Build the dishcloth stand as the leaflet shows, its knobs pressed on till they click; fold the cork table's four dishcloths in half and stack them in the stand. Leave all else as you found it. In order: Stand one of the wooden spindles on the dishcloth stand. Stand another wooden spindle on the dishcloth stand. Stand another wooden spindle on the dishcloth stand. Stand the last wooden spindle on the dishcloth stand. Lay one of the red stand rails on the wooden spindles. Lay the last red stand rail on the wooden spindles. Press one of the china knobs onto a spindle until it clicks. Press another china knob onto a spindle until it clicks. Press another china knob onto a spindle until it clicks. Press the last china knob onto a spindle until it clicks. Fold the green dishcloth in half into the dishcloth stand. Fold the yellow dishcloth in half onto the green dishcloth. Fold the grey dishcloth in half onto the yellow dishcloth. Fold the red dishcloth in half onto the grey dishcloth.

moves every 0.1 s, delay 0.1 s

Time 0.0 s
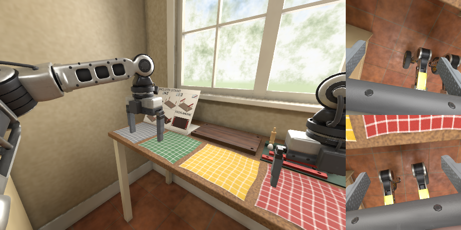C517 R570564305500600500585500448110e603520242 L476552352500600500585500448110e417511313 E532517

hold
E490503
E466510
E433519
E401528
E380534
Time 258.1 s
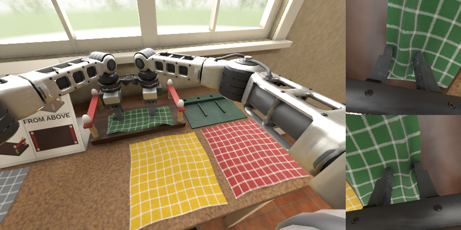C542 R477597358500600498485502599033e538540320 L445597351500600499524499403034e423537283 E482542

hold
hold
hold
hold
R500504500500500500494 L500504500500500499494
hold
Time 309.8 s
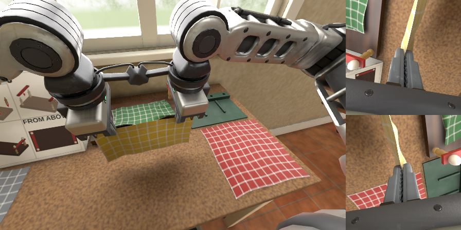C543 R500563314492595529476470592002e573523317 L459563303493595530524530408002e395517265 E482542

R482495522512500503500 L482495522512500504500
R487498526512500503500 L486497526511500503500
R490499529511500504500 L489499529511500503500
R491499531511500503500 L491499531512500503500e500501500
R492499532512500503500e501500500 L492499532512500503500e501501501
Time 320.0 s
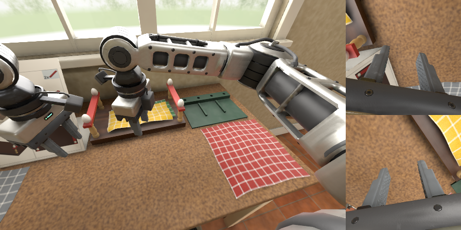C543 R475575316500600505521495598043e545533321 L432575298501600505478505403042e379525246 E482542

R496499497496503500500 L496499497496502501503
L499500498498501500500
hold
hold
hold
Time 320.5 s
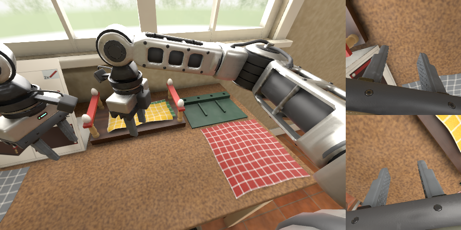C543 R474575315500600500525500597043e544533321 L431575297500600500475500403045e380525246 E482542

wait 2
B500500504
B500500514
B500500529
R499500499 L499500500 B500500544
B500500556
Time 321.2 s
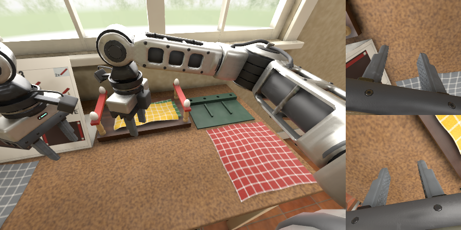C543 R474575314500600500525500597043e544533321 L431575297500600500475500403045e379525246 E482542

L499500499 B500500564
L499500499 B500500568
R499500500 B500500570
B500500567
R500500500 B500500561
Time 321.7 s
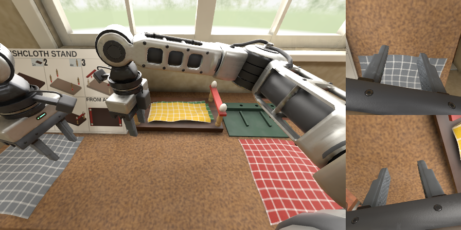C543 R473575314500600500525500597043e547533320 L430575297500600500475500403045e380525249 E482542

B500500551
B500500539
B500500525
R501500500 L501500501 B500500510
R502500501
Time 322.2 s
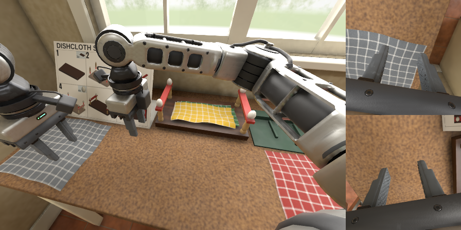C543 R474575314500600500525500597043e544533321 L431575297500600500475501403045e380525246 E482542

R501500501
hold
hold
R495501500 L495501503
R489502500500500501500 L489502506
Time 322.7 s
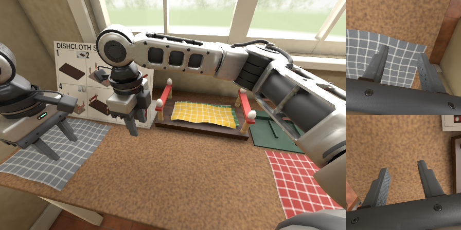C543 R473575315500600500525500597043e543533321 L430575297500600500475500403045e379525246 E482542

R482503500 L482503508500499500500
R476503500501500502500 L477503511
R469504500501500503500 L471504515500499500500
R465505501501500503500 L467505517
R463506501501500503500 L464506518500499500500
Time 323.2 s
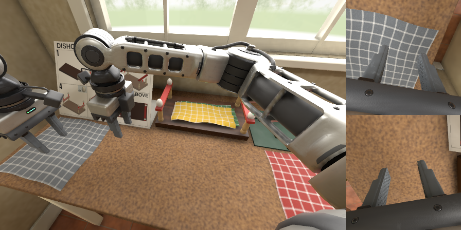C543 R459577315497600501525500597043e531534319 L416577304500600500477500403045e378528243 E482542

R462506500501500504500 L464506519
R463506500501501504500 L464506519500499501500
R463505500501501503500 L465505518
R462505500501500503500 L465505518501499500500e502499504
R462506500501500504500 L464505519501498500500
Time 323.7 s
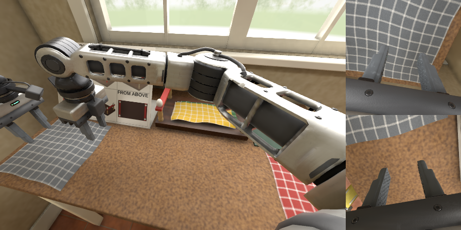C543 R438580315491600502525500597043e514535311 L396581314501600500478500402045e378529245 E482542

R465508501501500504500 L465506518
R468512500501500503500 L468510517
R474520500501501503500 L475519515
R482528500501502503500 L484528513
R491529500 L492530508
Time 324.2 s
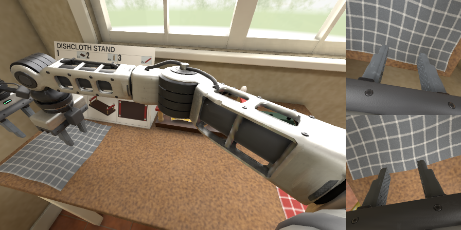C543 R423588315486599503526501596043e502537303 L381587323501600500479500402045e381531250 E482542

R497525500e498508498 L496527503
R499519500e500506499 L498521501
R500513500 L500515501
R500507500 L501507500
L501503500500499500500
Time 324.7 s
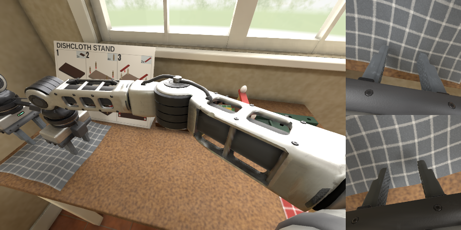C543 R421599315485599504527500596043e501543301 L380599324500600500479500402045e383537252 E482542

L500500500
hold
hold
hold
R500504499501500500500 L500505501
R500508498 L500509502
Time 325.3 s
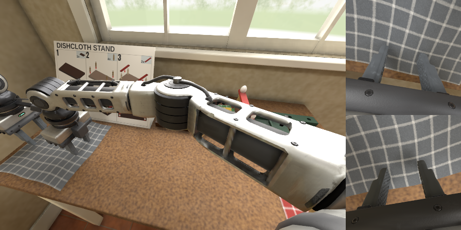C543 R421599315485599504527500596043e501543301 L380599324500600500480500402045e383537252 E482542

R499509498 L500509501
R499507499 L500507500
R500505500 L500506500
R500504501 L500504500
L500503500500500500497
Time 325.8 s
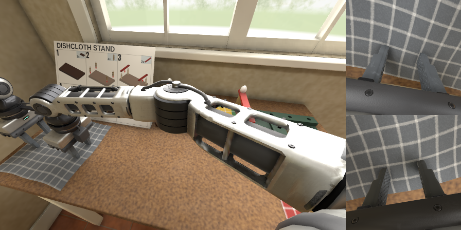C543 R421603314485599505527500596043e500545301 L380603325500600500480500402045e383539253 E482542

L500503500500500500496e500497500
hold
hold
hold
hold
R500503501500500500490 L500503501500500500490
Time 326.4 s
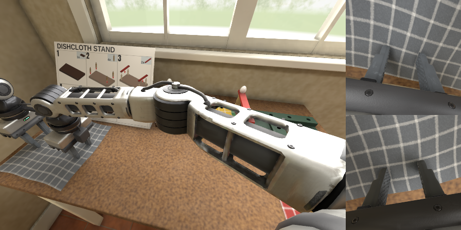C543 R421603314485599504527500596043e500545301 L380603325500600500480500402042e383539253 E482542

R500503501500500500490 L500503501500500500490
R501503501500500499490 L500503500500500500504
hold
hold
hold
R500502500501500500490 L500503500500500500490
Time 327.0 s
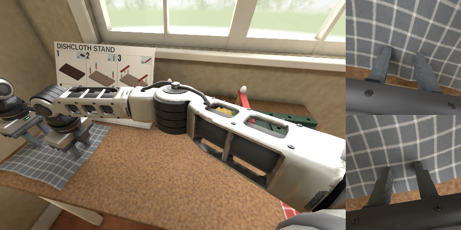C543 R421603314485599504527500596034e500545300 L380603325500600500480500402036e383539253 E482542

R500502500501500500490 L500503500500500500490
R501503501500500500504
hold
hold
R500503500500500499490 L500503500500500500490
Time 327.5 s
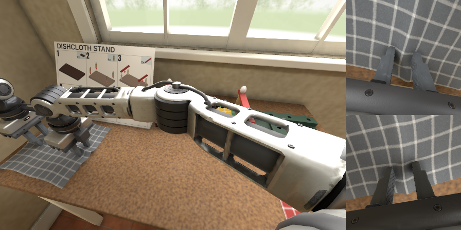C543 R421603314484599505527500596028e501545301 L380603325500600500480500402026e383539253 E482542

R500503500500500499490 L500503500500500500490
R500503500500500500490 L500503500500500499503
hold
R501502502500500499504
R501503502500500499494 L500503499499500500490
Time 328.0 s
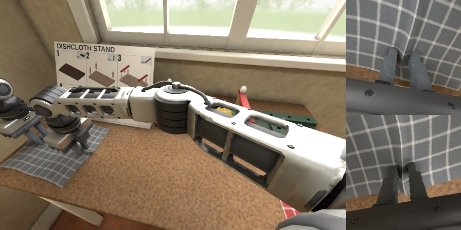C543 R421603314484599505527500596016e500545301 L380603325500600501480501402020e383539253 E482542

R501503501500501500490 L500503499499500500490
R501502501500501500491
R501503501500500499503
R500503501500500499495 L500503500500501500495
R500502500500500500494 L500503500500501500495
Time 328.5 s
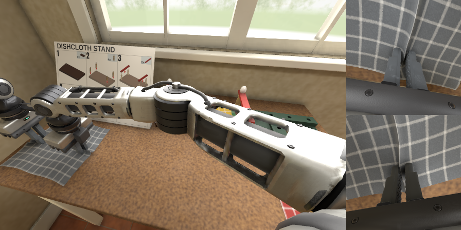C543 R421603314485599505527500596009e500545300 L380603325500600500480500402003e383539253 E482542

L500503500500500500500
hold
hold
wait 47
R501498501 L500498500
R501492501 L500492500
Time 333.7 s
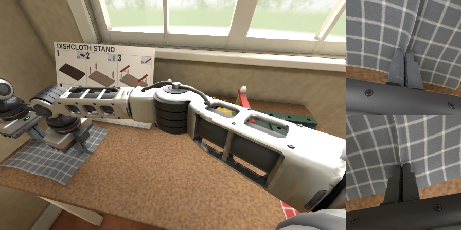C543 R421603314485599505527500596002e501545301 L380603325500600500480500402003e383539253 E482542

R500484501500499500500 L500484500
R500478500500498500500 L500478499
R500473500500498499500 L499473498
R500469500499498499500 L499469498
R501467499499497499500 L501467498
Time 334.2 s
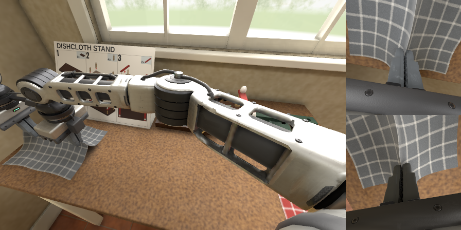C543 R421590314485599504524500597002e500538301 L380590324500600500480500402003e382534252 E482542

R503468500500496499500 L502467497
R505470500500495498500 L504469494500498500500e497486493
R509473500501494498500 L507472491501495500500e495486489
R513476500502492498500 L511476487501492500500
R516479500502490497500e510486508 L515479484502490500500
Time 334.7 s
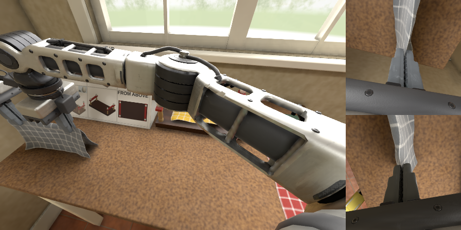C543 R425574314488599504513498599002e502530303 L383574320500600502487502401003e380526247 E482542

R517480499502489496500 L516480483502489499500
R518482499502489496500 L517481482502489499500
R519486499502489497500 L519485482502489500500
R519490498502489497500 L520489482503488500500
R519493497503489497500 L522492482503488500500
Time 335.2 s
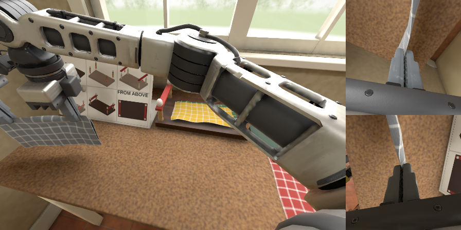C543 R434565314493600506494494600002e508525307 L392565311499600506506506400003e377524239 E482542

R520495497503489498500 L523495481502489500500e496496487
R520496498503489498500 L523496481502489500500e497495489
R520496497503489498500 L523497481502489500500
R520496496503489498500 L524497481503489500500
R520497497503489499500 L524497481503489500500
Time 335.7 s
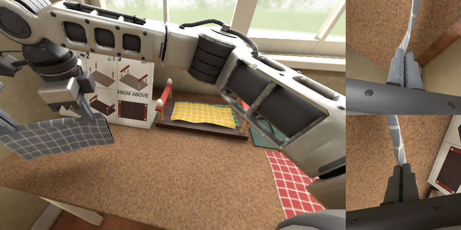C543 R446562312495599511471488595002e519524313 L406563299496599512529513405003e374523231 E482542

R519498497503489499500 L524497480502489501500
R519499496503489500500 L525499480502489501500
R519499495503489501500 L525500480503489501500
R518500495503490501500 L525500481502489501500
R515500495502491501500 L522500483502490501500
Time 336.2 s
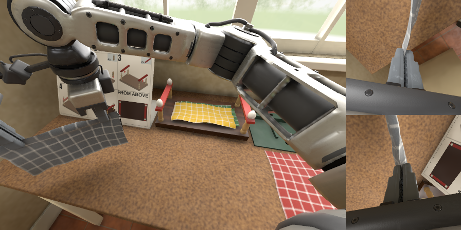C543 R457562309491598516452481586002e530524318 L420562288491598516548519414003e374522230 E482542

R513500496501492500500 L518500486502492501500
R510500497501494500500 L514500489501494500500e503493504
R507501498501496500500 L509500493500496500500
L504500496500498500500
hold
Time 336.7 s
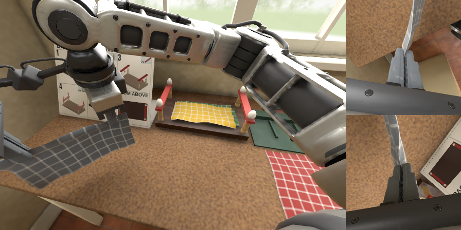C543 R461561308488598517444479580002e535525319 L427561283488598517557521420003e375519232 E482542

R500500500 L500500500
hold
hold
hold
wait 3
B500500497
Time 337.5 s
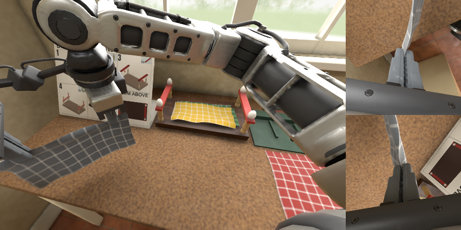C543 R461561308488598517444479580002e535525319 L427561283488598517557521420003e375519232 E482542

B500500488
B500500477
B500500466
B500500456
R501500500 L501500501 B500500446
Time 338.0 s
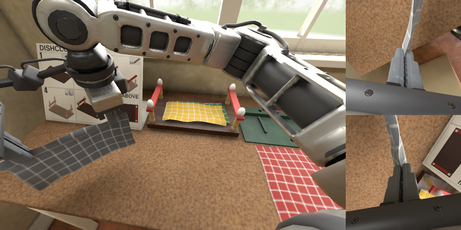C543 R461561308488598517444479580002e535525319 L427561283488598517557521420003e375519232 E482542

B500500439
R501500501 B500500433
B500500428
B500500425
R501500500 B500500423
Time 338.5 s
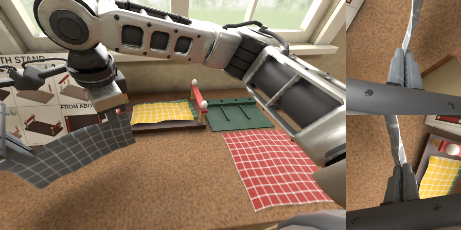C543 R462561308488598517444479580002e532525320 L427561283488598517557521420003e375519229 E482542

B500500424
B500500426
B500500430
B500500435
B500500442
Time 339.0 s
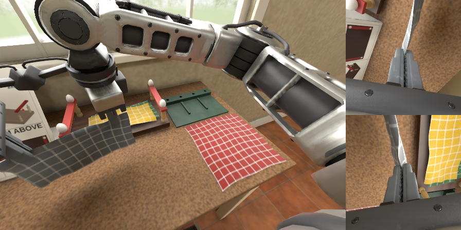C543 R462561308488598517444479580002e535525319 L427561283488598517557521420003e375519233 E482542

B500500451
R499500500 B500500461
Re501497500 L499500499 B500500471
B500500482
B500500492
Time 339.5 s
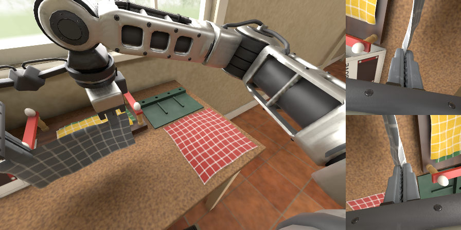C543 R462562308488598517444479580002e535525319 L427562283488598517557521420003e375519233 E482542

R499500499
hold
hold
hold
E501500
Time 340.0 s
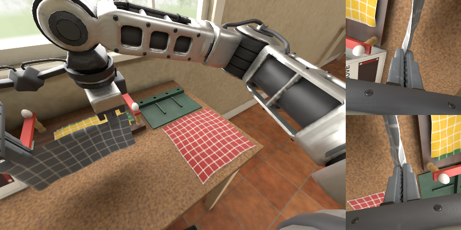C543 R461562308488598517444479580002e535525319 L427562283488598517557521420003e375519233 E482542

E514500
E540500
E565500
E575500
E561500
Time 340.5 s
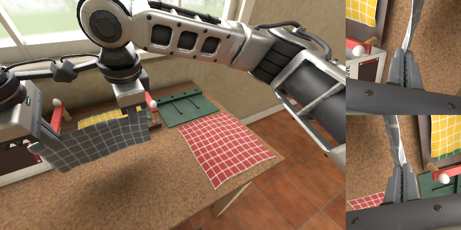C543 R480562314492598519463479591002e554525309 L441562298492598519537521410003e379519260 E495542

hold
hold
hold
hold
hold
hold
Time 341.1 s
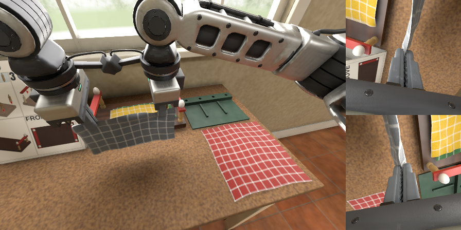C543 R491562316495598520474479594002e564525301 L450562305495598520526521406003e385519274 E502542

hold
R500500503502500500500 L500500503502500500500
R500500507504500501500 L499500507504500501500
R500499510506501502500 L499499511506501502500
R499499513507501502500 L499499515507501502500
R499499517510501502500 L499499519509501502500
R499498520512501503500 L498498522512501503500
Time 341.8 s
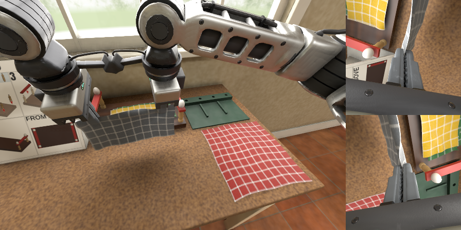C543 R491561321493595530476469592002e566524301 L450561310492595530524531408003e385519275 E502542

R499498521512501503500 L498498523513501503500
R499498521512501503500 L498498523512502503500
R499498521512501503500 L498498523512502503500
R499498522512502503500 L499497523512501503500
R498498524511502503500 L498498525511501503500
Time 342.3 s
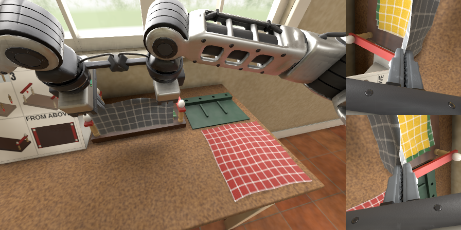C543 R490560333488585551480448583002e568525300 L449560323488585551519552417003e386520277 E502542

R497499526510501502500 L496499528510501502500
R496501530508500501500 L494501531507501502500e502501502
R494502533505500501500 L493501534505500501500
R493502535504500501500 L493501535505500501500
R492501536504500501500 L492502535504500501500
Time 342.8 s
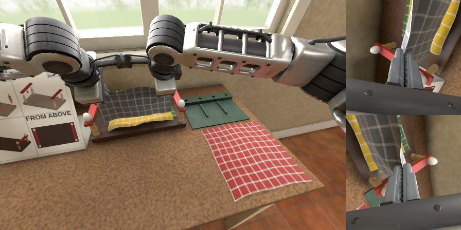C543 R488560347487577562483436575002e566526301 L447560338486577562517564425003e387521278 E502542

R492502536504500501500e486502502 L492502536504500501500
R493502536504500501500e487501501 L492502536504500501500
R494502531503500501500 L493502531503500500500
R494501525503500501500 L494501525503500500500
R496500519 L496500519
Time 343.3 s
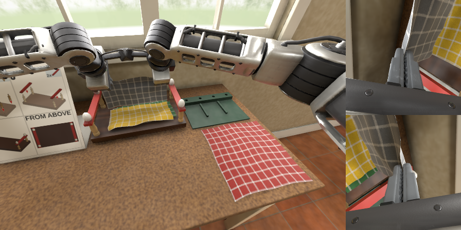C543 R484561366485573567484431571002e559528302 L442561357485573567515569429003e390523282 E502542

R498500513 L497501513
R499500507501500500500 L498500506501500500500e501498501
Le500495499
L500499500
hold
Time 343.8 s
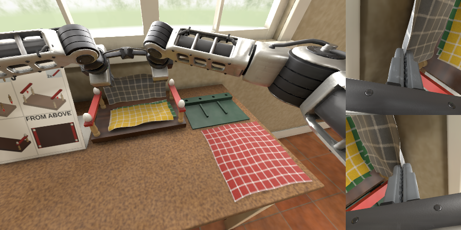C543 R483561373485571569485429569002e555529302 L441561363485571569515571431003e391523283 E502542

L500500500
R500500500
hold
hold
hold
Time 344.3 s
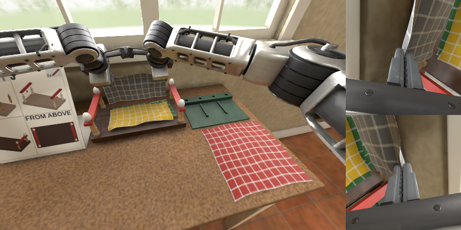C543 R483561373485571569485429569002e555529302 L441561363485571569515571431003e391523283 E502542

hold
hold
hold
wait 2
R501503499 L500502500
R501506499 L501505499
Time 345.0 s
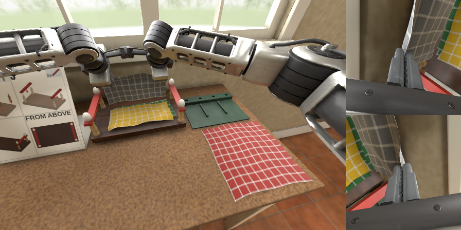C543 R483561373485571569485429569002e555529302 L441561363485571569515571431003e391523283 E502542

R501509499 L501509498
R502511497 L501512497
R503513494501500500500 L502514494501500500500
R503514492502500500500 L503514491502500501500
R503513489502500501500 L502513489502499501500
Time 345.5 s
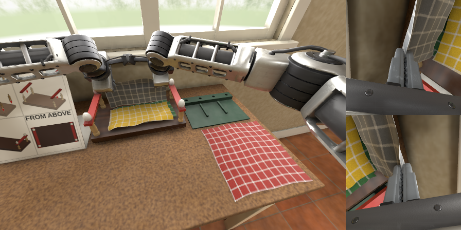C543 R484567370485570570485429568002e558532302 L442567361485570570515571432003e390526283 E502542

R503512487503500501500 L502513487503500501500
R503513487503500501500 L503513487503500501500
R503514488503500501500 L502513487503500500500
R503514488504500500500 L502513488504500501500
R503513488504500500500 L503513488504500501500
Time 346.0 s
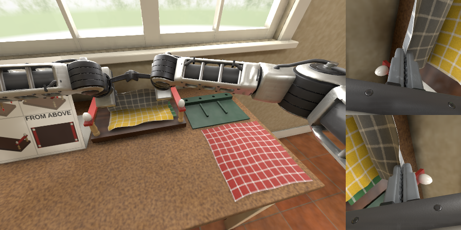C543 R485575364483566574486424564002e564537302 L444574354484566574514575436003e388530281 E502542

R503512488504500501500 L503513487504500501500
R503513487504500501500 L502512487504500501500
R503513487504500501500e507507498 L502512487504499501500
R503512487504500500500e506506498 L503513487504499501500
R504512487504501500500e506507498 L503512487504500501500
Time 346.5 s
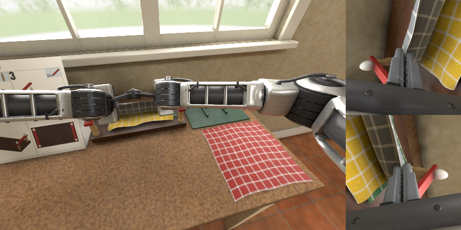C543 R487582356482559579487419558002e568542301 L445582347482559579513581442003e388535281 E502542

R503512486504501501500 L503512486504500501500
R503511486504500501500 L503511486504500501500
R503510486504500501500 L503510486504500501500
R503509487503500501500 L502509487503500501500
R503507490503500500500 L502507489503500501500
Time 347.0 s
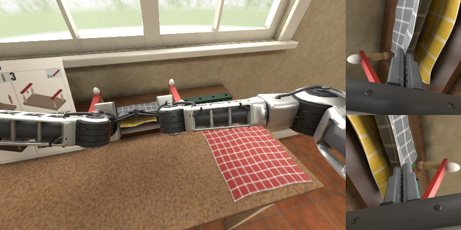C543 R488587349482553583489415552002e570546300 L447587340482553583512585448003e388539281 E502542

R502505493502500500500 L502505492
R501504495501500500500 L501504495501500501500
R501502497501500500500 L500503497501500500500
hold
hold
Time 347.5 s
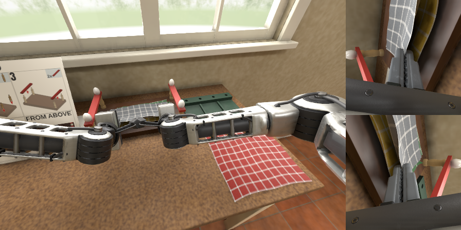C543 R489590345481550584489413549002e571549299 L448590336482550585511587451003e389542281 E502542

hold
R500499500500500500516 L500499500500500500516
R500498500 L500497500
R501496496499500499500 L501496496498500500500
R502495491497500499500 L502495491497500500500
R503492487495500499500 L503492488495500499500
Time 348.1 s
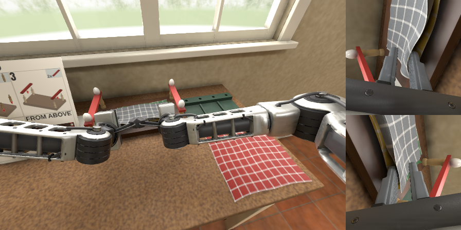C543 R490589344481551584488414550018e571548299 L448589335482552584511586450019e389541281 E502542

R504490487492501499500 L504489487493500498500
R504489488489501498500 L505489488490500498500
R504489490487500497504 L505489490487499498504
R505489490486500497500 L505489490486500497500e500483501
R506489490486500497503e503484501 L506489490486500497503
